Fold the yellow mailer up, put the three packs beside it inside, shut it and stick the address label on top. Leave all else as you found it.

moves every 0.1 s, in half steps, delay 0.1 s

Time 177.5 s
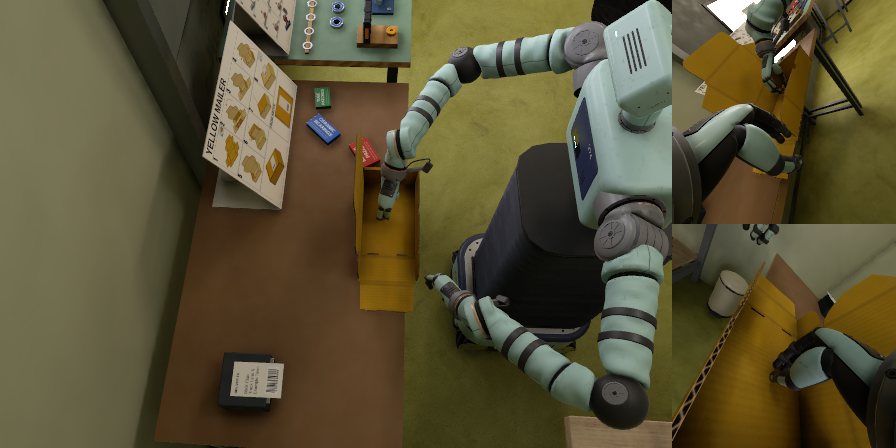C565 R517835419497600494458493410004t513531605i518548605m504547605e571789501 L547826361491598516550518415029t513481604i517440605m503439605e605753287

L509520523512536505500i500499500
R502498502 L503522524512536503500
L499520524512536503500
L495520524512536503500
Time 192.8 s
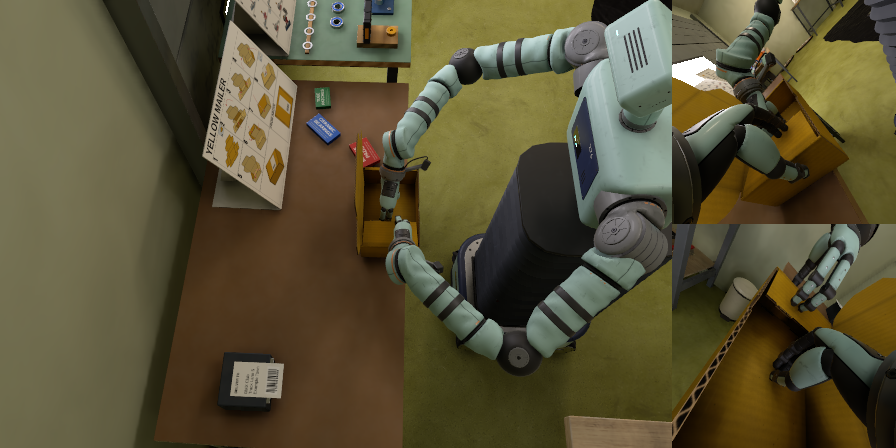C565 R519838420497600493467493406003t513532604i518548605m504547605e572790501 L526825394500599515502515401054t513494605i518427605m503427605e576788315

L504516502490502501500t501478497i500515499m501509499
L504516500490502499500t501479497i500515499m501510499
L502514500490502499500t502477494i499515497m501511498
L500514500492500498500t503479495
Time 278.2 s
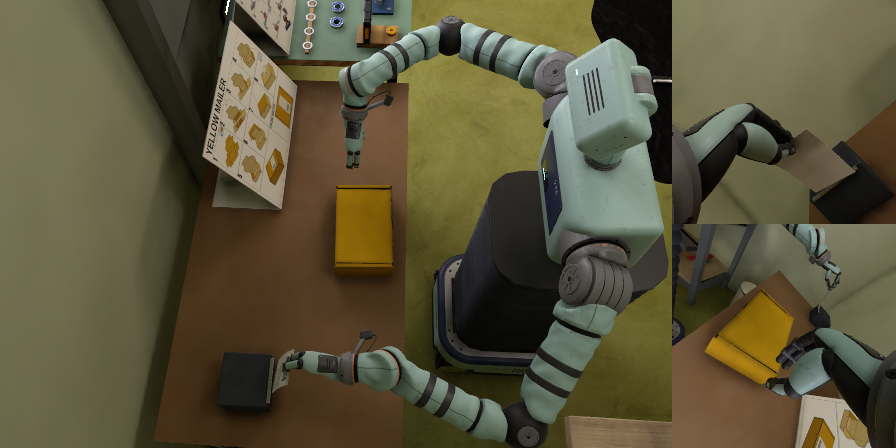C565 R498804443500600500478500402024t512521604i517557605m504557606e560769508 L465795316431572503572569496000t511463603i518458605m502455605e577791279

L583486562500500498500
L583490564
L577492567502498498500
L571492571
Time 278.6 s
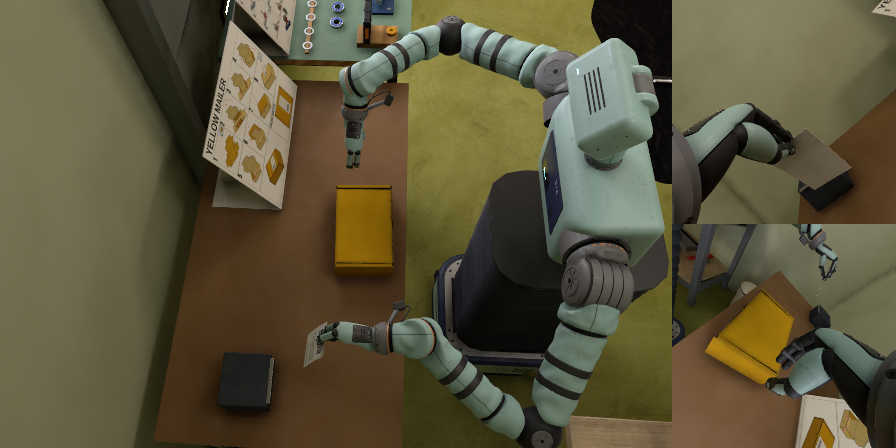C565 R498804443500600500478500402024t512521604i517557605m504557606e560769508 L483793330432574502573568496000t511463603i518458605m501455605e583797281

L562492580e489544541
L553492588e476548556
L539496595500500502500e467554575
L527498600500500504500e462552587
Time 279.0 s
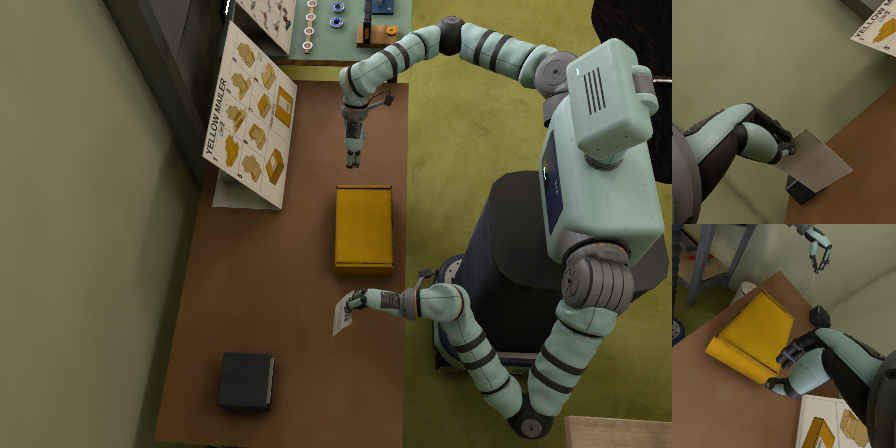C565 R498804443500600500478500402024t512521604i517557605m504557606e560769508 L496792348432574502574568497000t511463603i518457605m501455605e579808293

L521498601500500506500e465544591
L519498601t506475487m503511494e467536593
L519498601500502504500e471530594
L519498599500502504500e477522592
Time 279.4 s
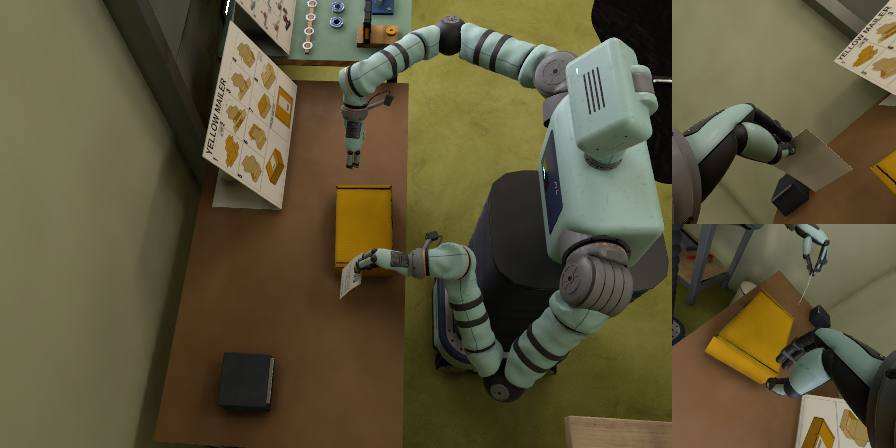C565 R498804443500600500478500402024t512521604i517557605m504557606e560769508 L500792371430571502571570497000t512463603i518457605m502455605e572817314

L519498599500500504500e481514590
L519500599500500506500e482508588
L519502599502502506500e486504581
L519504597503502508500e489500575
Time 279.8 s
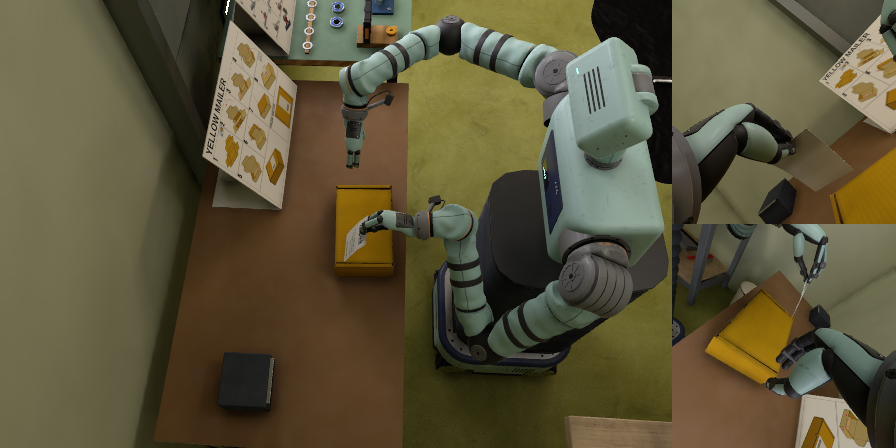C565 R498804443500600500478500402024t512521604i517557605m504557606e560769508 L504793393427569502569573497000t512463603i518457605m503455605e569820334

L520514585501502516500e496496550
L521526567502500526500e498498522
L519534535502500530500
L513534507502502530500t506476487i497522488
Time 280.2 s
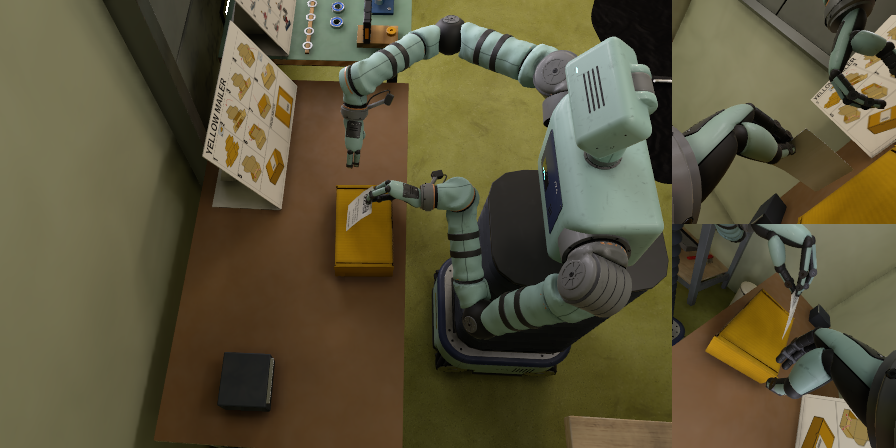C565 R498804443500600500478500402024t512521604i517557605m504557606e560769508 L507797411418557502557582498000t512463603i518457605m503455605e569820340

L508520497501502518500
L504506496500502506500
hold
hold
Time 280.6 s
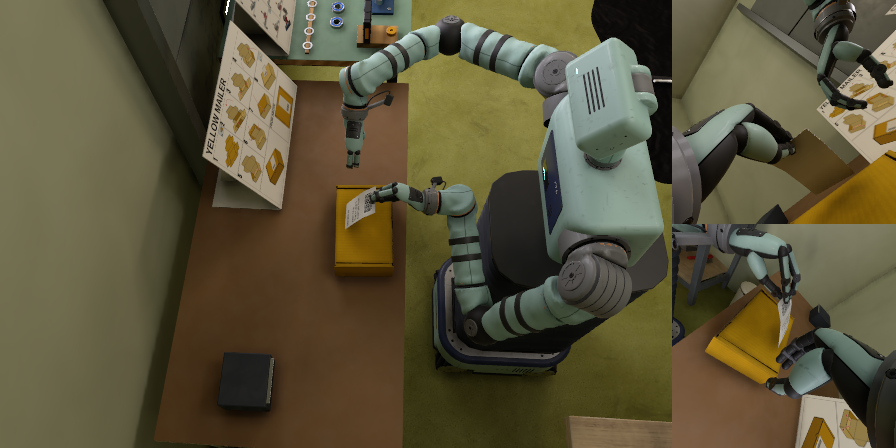C565 R498804443500600500478500402024t512521604i517557605m504557606e560769508 L508801411412547503547588498000t512463603i518458605m503455605e569820337

hold
hold
hold
L502496496
hold
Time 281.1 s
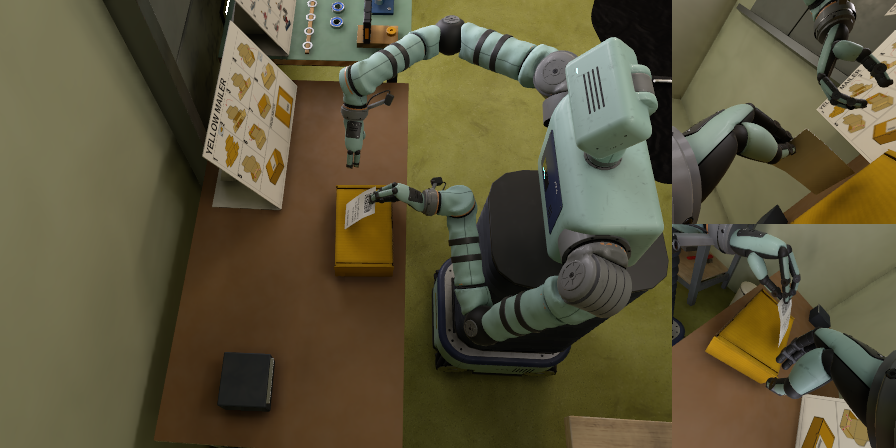C565 R498804443500600500478500402024t512521604i517557605m504557606e560769508 L508800411412547503547588498000t512463603i518458605m503455605e569820337

hold
hold
R496504476500494500500 L500510498512492505500
R489510457500486500500 L502522498523484508500
R488512449500484500500 L506526498521486507500
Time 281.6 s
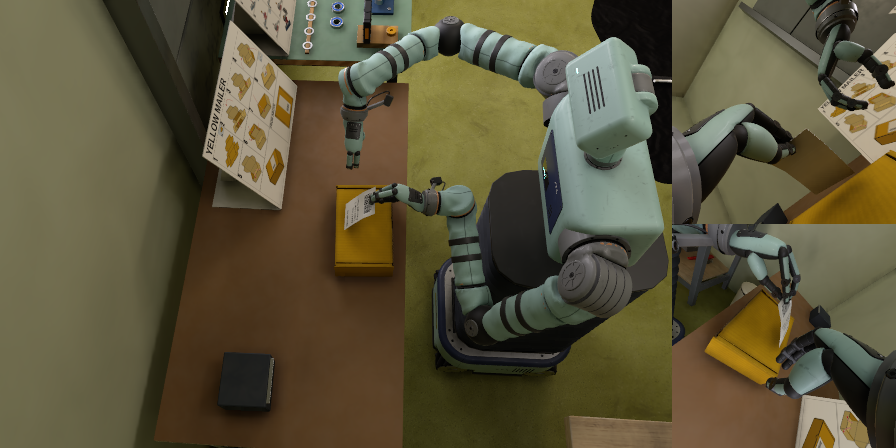C565 R497805440500600499482499402024t512521604i517557605m504557606e557771504 L508802411411545502545589506000t512463603i518458605m503455605e572822340

R488512449500486502500 L510530499514490501500
R488510449500486502500 L516534499508494493500
R490512449500486500500 L520536497503498486500e520508503
R494516444500490502500 L520530497501500486500
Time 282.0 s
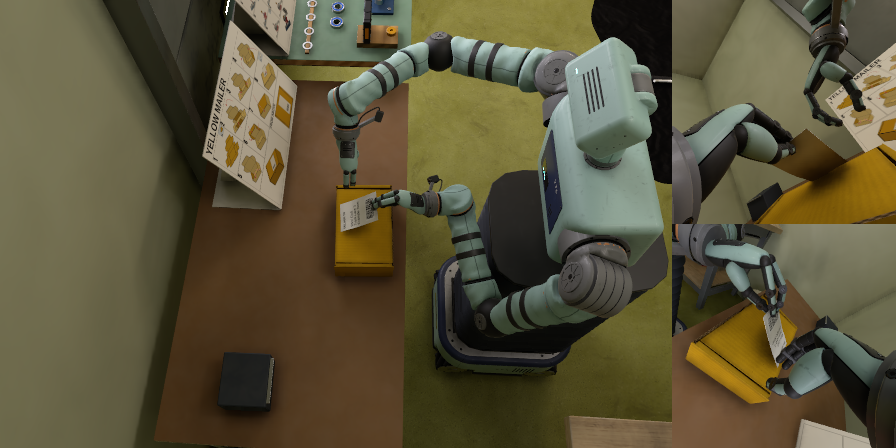C565 R494808429500600499494499400024t512521604i517557605m504557606e550773494 L510810411411547500546587517000t512463603i518458605m503455605e578824343

R498522442 L514522497499500488500
R500524442 L508512497
R500524446
R501530460
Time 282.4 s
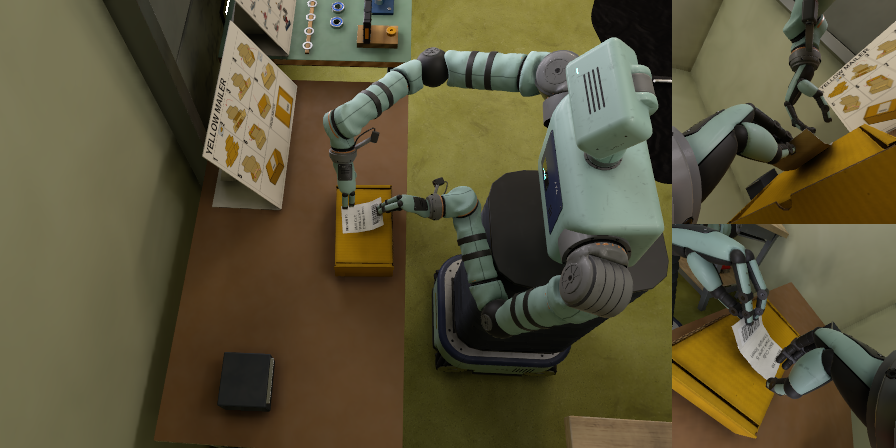C565 R493814417500600500497500400024t512521604i517557605m504557606e547776484 L513815411415553500552584517000t512463603i518458605m503455605e580825343

R502534474
R503530488
R504520496 Lt505482492i498517491m501509495
R502510500 Lt502494498i499506498m501503499
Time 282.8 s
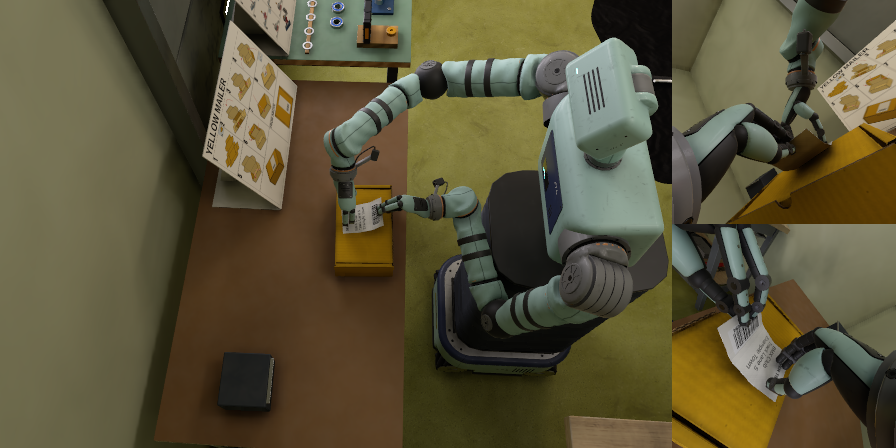C565 R493821412500600499496499400023t512521604i517557605m504557605e547780481 L513815411415553500552584517000t512463603i518458605m503455605e580825343

R502506502m500501500 Lt500501500i500499500m500499500
Lt500501500i500499500m500499500
Lt500501500i500497500m500498500
Lt500502500m500498500
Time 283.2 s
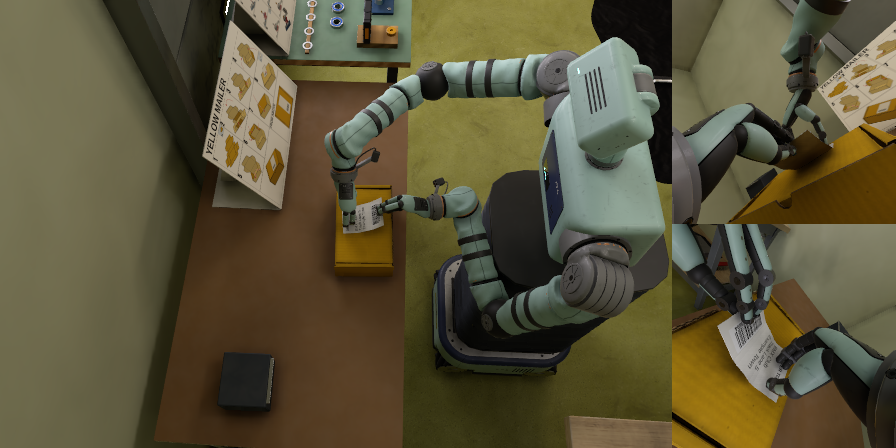C565 R493821412499600499496499400023t512521604i517557605m504557605e547780481 L513815411415552500552584517000t512465604i518456606m503454605e580825343

Rt501499501 Lt500506500i500493500m500495500
Lt501514500i500488500m500489500
Lt501518500i500487500m500489500
Lt502517500
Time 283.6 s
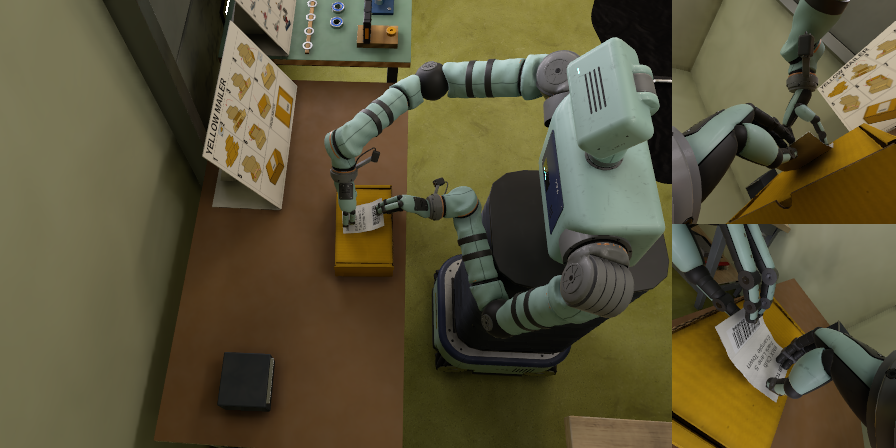C565 R493821412499600500496500400023t512522604i517557605m504557605e547780481 L513815411415553500552584517015t511474604i518447606m503446605e580825343

Lt502513499
Lt503508499m501499500
Lt503504500
L504496502t503500501
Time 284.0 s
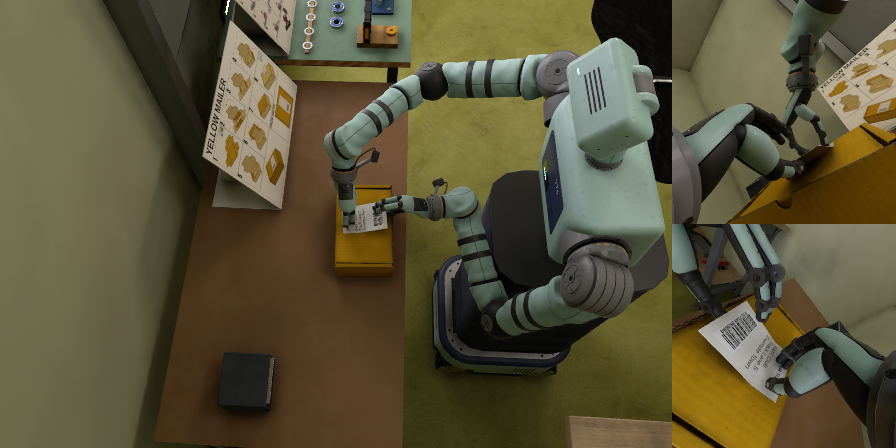C565 R493821412499600500496500400024t513521604i517557605m504558605e547779481 L513815410415552500552584517035t511489603i518440606m503441605e580825343

Lt503498501
Lt503496501
Lt500494501
Rt501498501 Lt499494500
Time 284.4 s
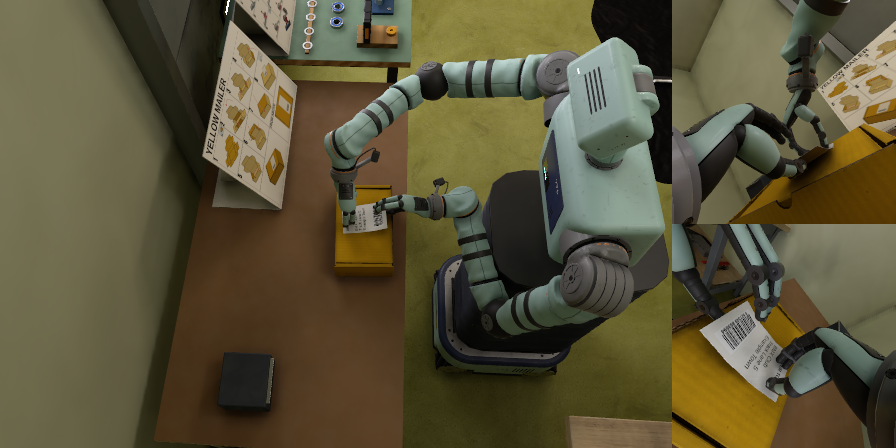C565 R493821412499600500496500400023t512522604i517557605m504558605e547780481 L513815411415552500552584517033t514487604i518440606m504441605e580825343

hold
L500498500
Lt499499500
hold
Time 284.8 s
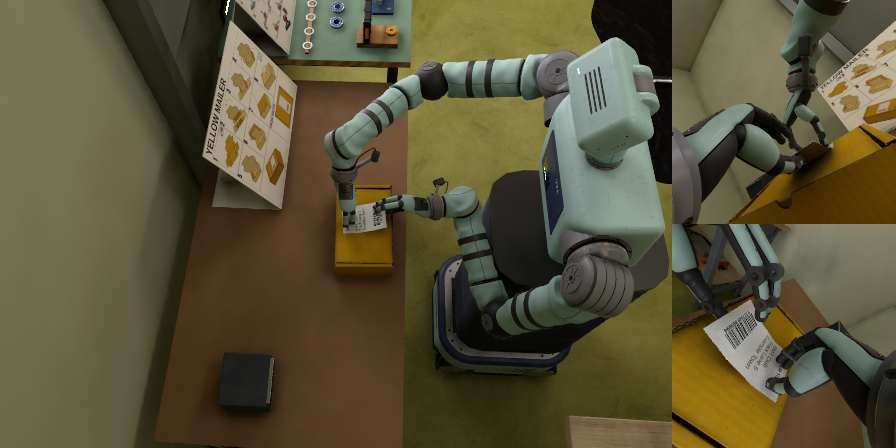C565 R493821412499600500496500400024t512522605i517557605m504558605e547779481 L513815411415553500552584517029t513482604i518440606m504441605e580825343

hold
Rt501497500 L525494488500504496500t500504500i500496500m500496500
L546488475497508492500
L532488470493514484500t500503500
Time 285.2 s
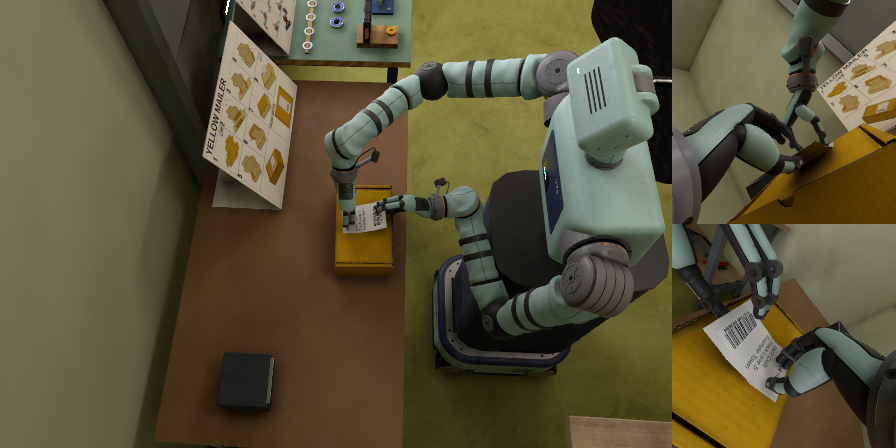C565 R493821412499600500496500400023t513522605i517557605m504558605e547779481 L517814409416555502554583515032t513483604i518438606m504439605e583826339

L510488469490520479500
L499488464488522477500e482490443
L495486460488522477500e478486441
L495486460488522477500e482484443
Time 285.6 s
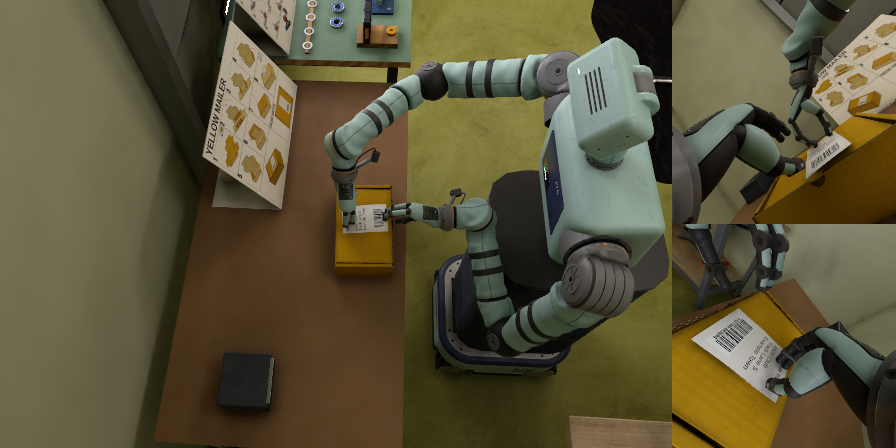C565 R493821412499600500496500400024t512521604i517557605m504558605e547780481 L519812402427568509568573500036t513485604i518436606m504437605e580825327

L497486460488524477500
L495488460488524475500
L491492463488524477500
Rm499500500 L488498467488524479500
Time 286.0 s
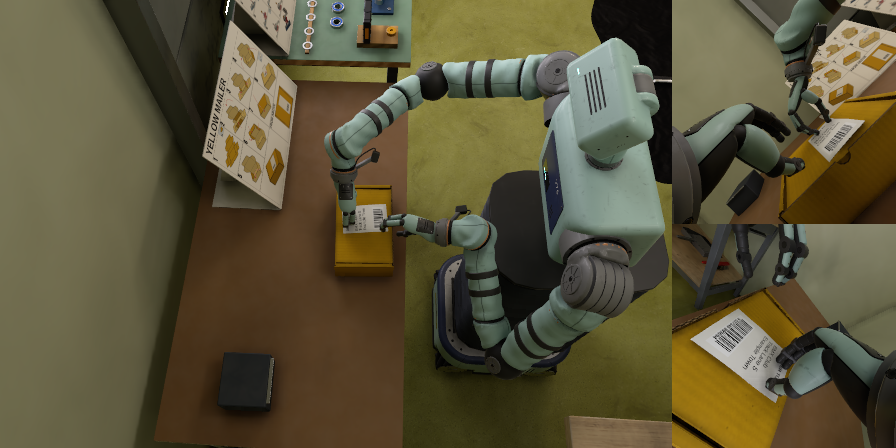C565 R493821411499600500496500400024t513521604i517557605m504558605e547780481 L518811393443581515578559480036t513485604i518436606m504437605e577820315

L486504469488526479500
L484508469489528481500e465444432
L482510471489528481500e463436433
L480512471488528479500
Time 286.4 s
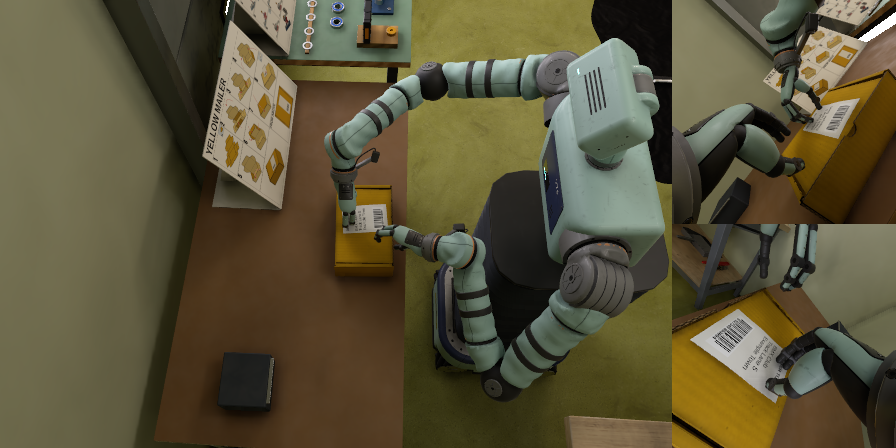C565 R493821411499600500496500400024t513521604i517557605m503557605e547780481 L515813386459590517580544459036t513485604i518436606m504437605e570809300

Rm501500500 L480512473488528479500
L482510475489526481500
L484510479491526481500
L487520481493520484500
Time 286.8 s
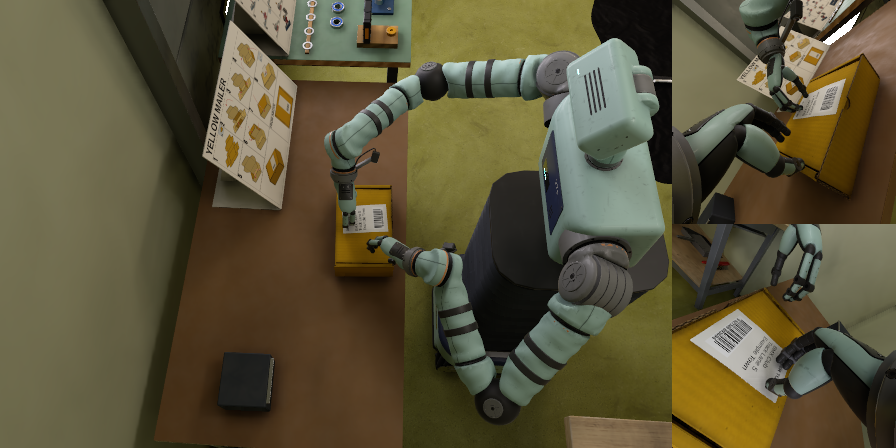C565 R493821411499600500496500400025t513520604i517557605m504557605e547780481 L512816380477596516574528439036t513485604i518436606m504437605e564794291

L487530483495514490500
Rt501499501 L493534490498508494500
L500530496
Rm500501501 L502516500
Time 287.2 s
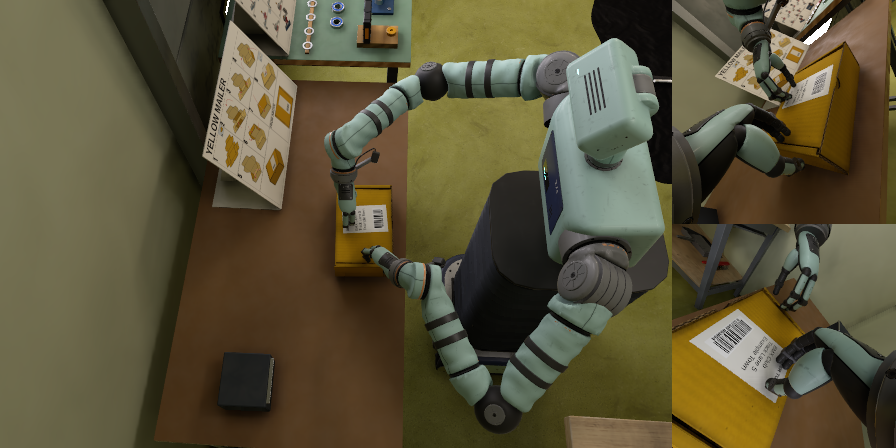C565 R493821411499600500496500400025t513520605i517557605m504557605e547780481 L510823377485598515570521432036t513485604i518436606m504437605e564793289

hold
hold
R505506512 Li500501499
R511506517
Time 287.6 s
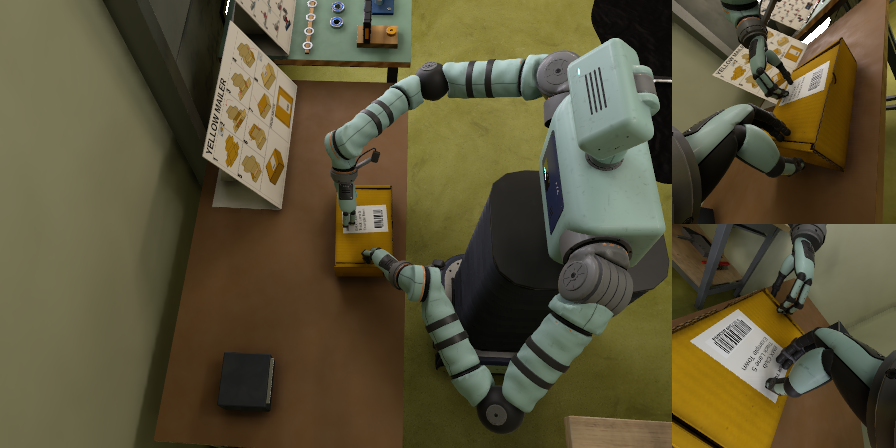C565 R493821412499600500497500400024t512521605i517557605m504558605e547780482 L510823377485598515570522432036t513485604i518436606m504436605e565793289

R531508514 Lm499501501
R551508508
R558508504m500500499
R560508500t503497500
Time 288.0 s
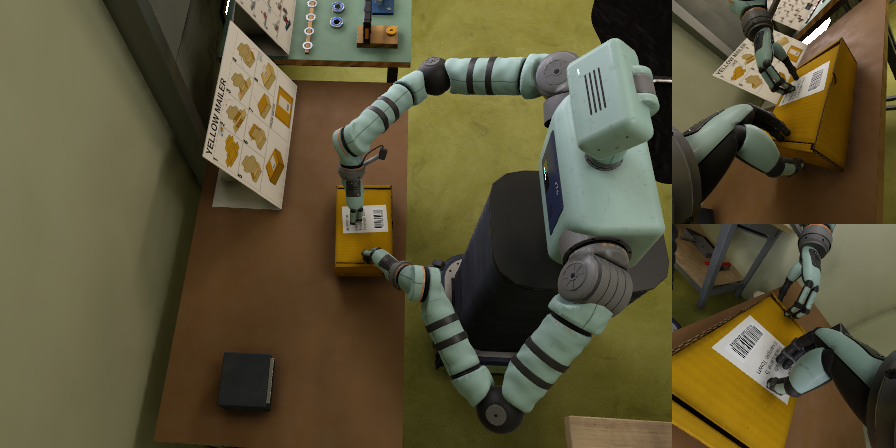C565 R500821414499600500496500400024t511521605i517557605m504558605e551781489 L510823377485598515570522432036t513485604i518437605m503436605e565793289

R560508500t505498500
R558508498
R545506485t505499501m500500501 L500504500
R526506474t504500500m500501500
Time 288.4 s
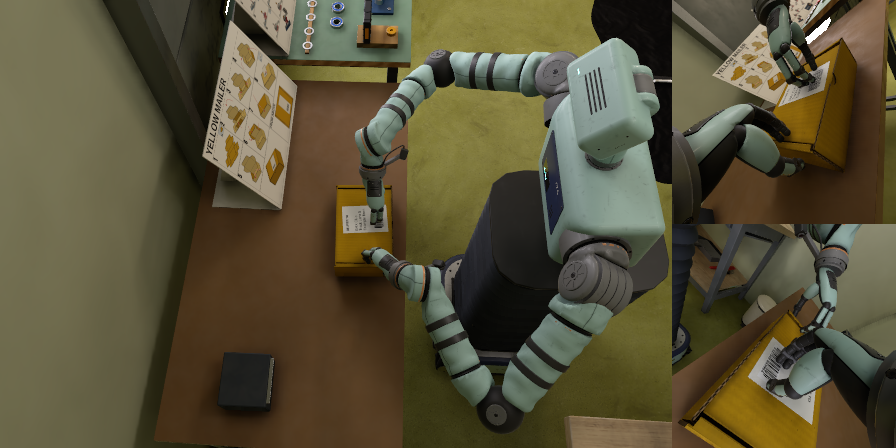C565 R512822413498600500496500400026t511520604i517557605m504558605e554783494 L510823377485598515570522432036t513485604i518437605m503436605e565793289

R494504478t502507499i500497500m500499500
R465504489t502505499i501500500
R450504498t500506499i500501500
R444502500t498503500
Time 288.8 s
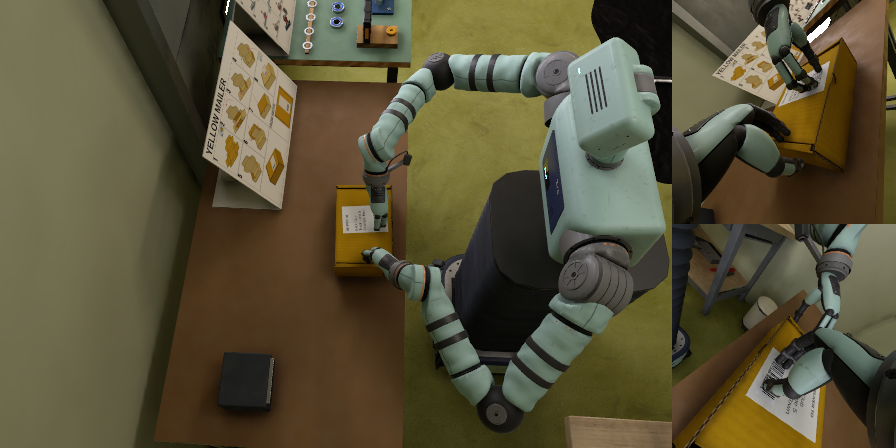C565 R509822409500600500497500400024t516521604i518556605m504557605e551782488 L510823377484598515570522432036t513485604i518437605m503436605e565793289

R442502502t496502500 Lm501501501
R442502504t496500501m500501501
R442502504t496499501
R446502504t495498501 Lm500501501
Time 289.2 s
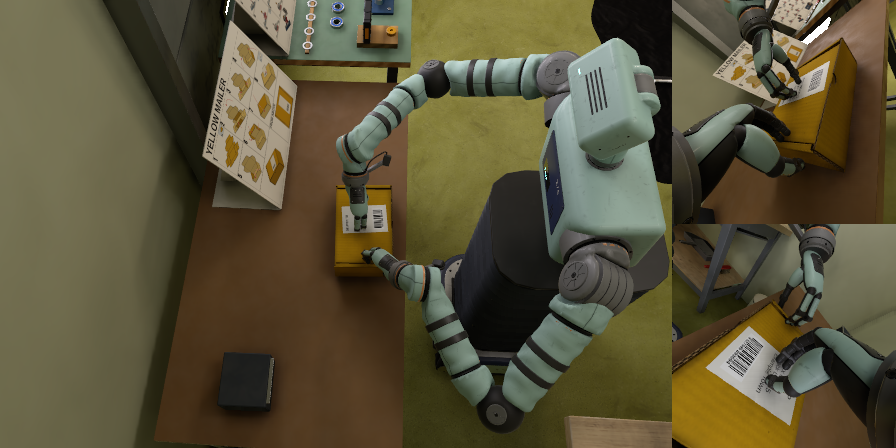C565 R497821409500600499497499400021t515524604i518557605m504557605e547780481 L510823377484598515570522432036t513485604i518437605m504436605e565793289

R466504504t495497500
Rt495497500
Rt495496500
Rt496496500
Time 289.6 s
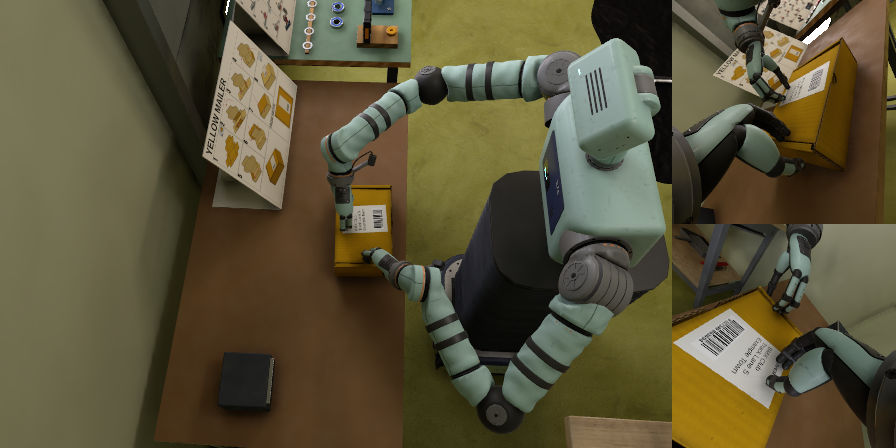C565 R491821409500600499497499400021t513524604i517558605m504557605e546779478 L510823377484598515570522432036t513485604i518437605m503436605e565793289

R498500504t496495501m499502501 L502500500
R501470510 L502470498
R507438520500502500500t498493501i500503501m499505501 L501438492498498498500t500502500i500498500m500500501
R519438541500508500500t502492500i500508501m500508500 L504430474494496494500m500498499
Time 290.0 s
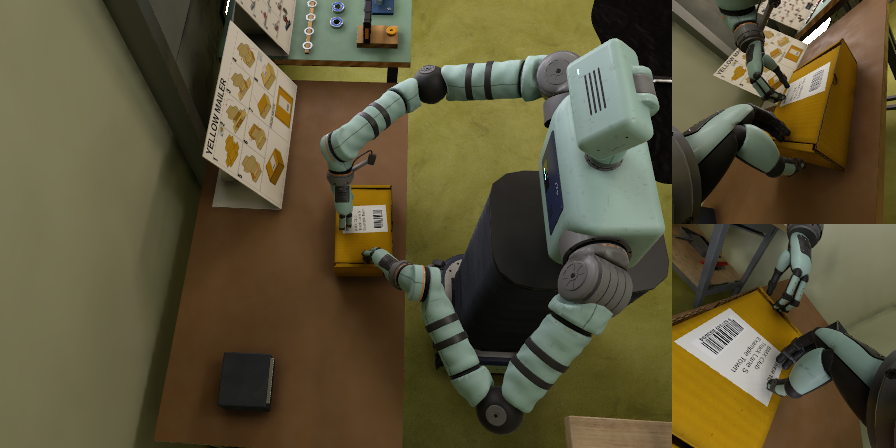C565 R491817410500600500496499400027t510519605i517558605m503558606e546776481 L509819376485598515570521432036t513485604i518437605m503437606e563789287

R530458560500516500500t503494499i500507500 L505438456489494489500
R535468572500518498500 L504446446489492487500
R536472580500518498500 L504450440487490487500
R536476580500518498500t501500500 L501450436487490485500
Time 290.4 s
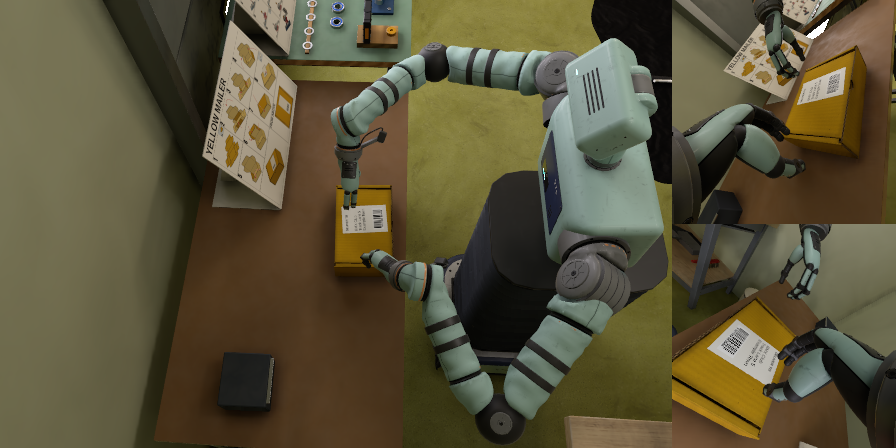C565 R497808424499600500485500401040t512513604i518565605m503566606e553773498 L510806366492599507575511435039t512487604i518435605m503434605e562774280

R534474580500516498500 L502454440489492485500
R534474580500516498500 L503470464493494490500
R536474580500518498500
R536474580500518498500 L502498498498500500500
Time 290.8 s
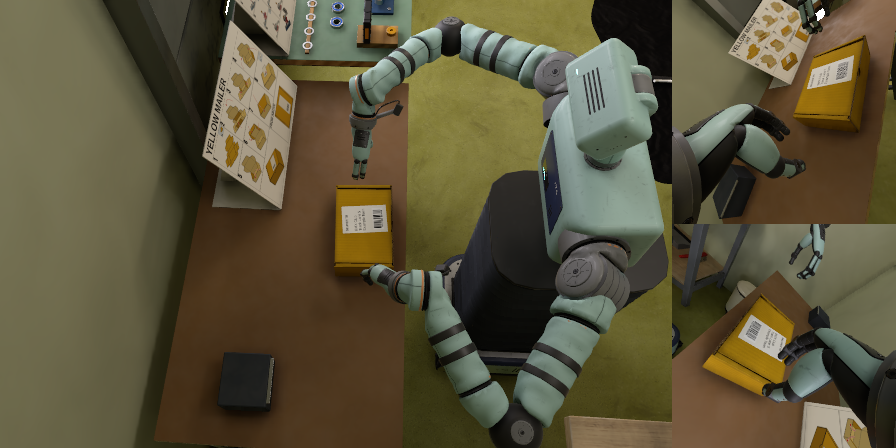C565 R504803441499600500472499404040t513513604i518565605m503566606e565768513 L510799355500600500579500438039t512487604i518435605m503434605e564764276

R534476574500516498500
R521484545500510498500
R509494515
R502498502 L500498500
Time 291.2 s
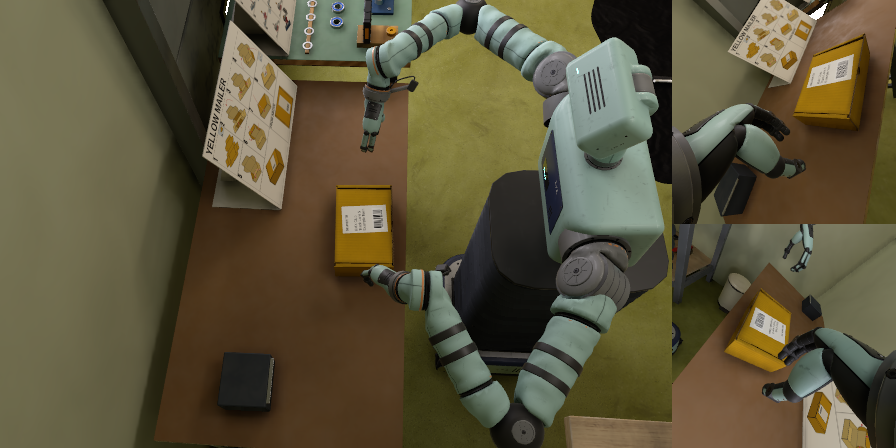C565 R510799453499600499462499407040t513513604i518565605m503566606e573764520 L511799356500600500579500438039t512487604i518435605m503434605e564764276

R500498500502500500500
hold
hold
hold
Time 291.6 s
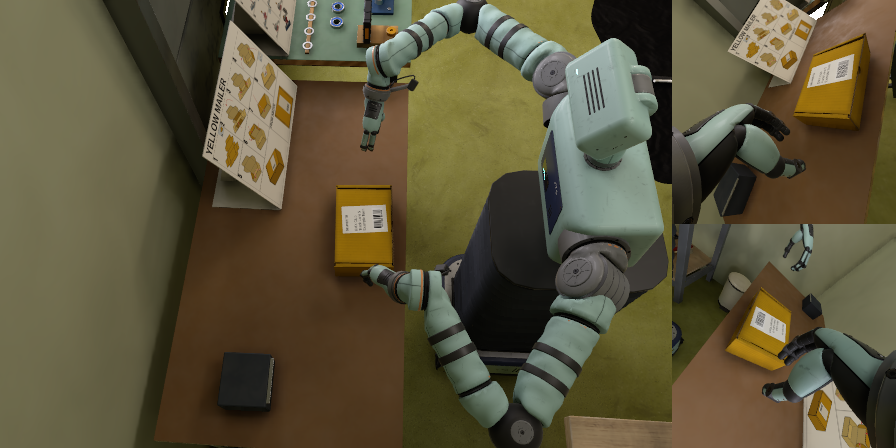C565 R509799454500600500462500407040t513513604i518565605m503566606e573764520 L510799356500600500579500438039t512487604i518435605m503434605e564764277

hold
hold
L502498500
hold
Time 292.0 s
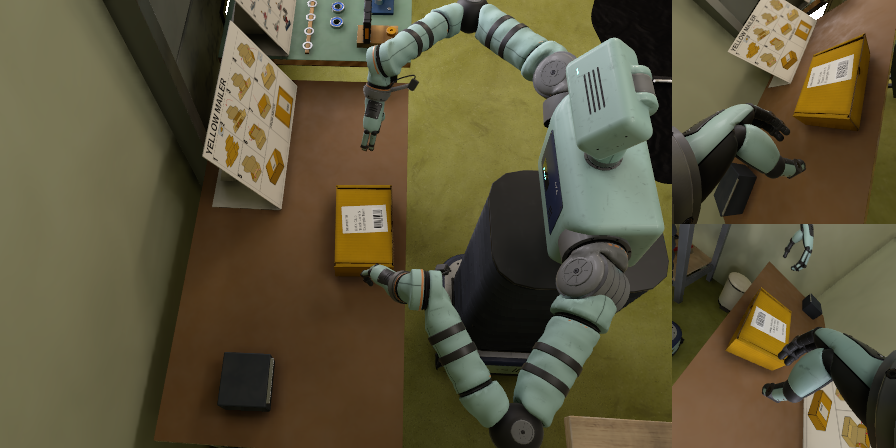C565 R509799454500600500462500407040t513513604i518565605m503566606e573764520 L510799356500600500579500438039t512487604i518435605m503434605e564764277

hold
hold
hold
hold
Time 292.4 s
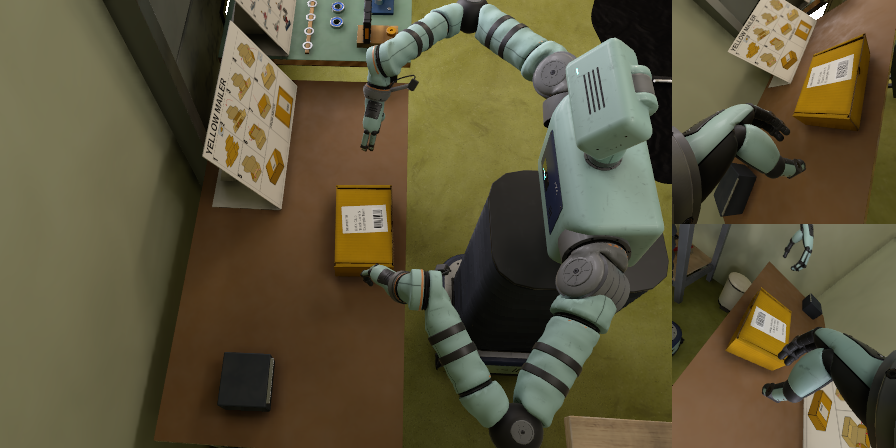C565 R509799454500600500462500407040t513513604i518565605m503566606e573764520 L510799356500600500579500438039t512487604i518435605m503434605e564764277

done
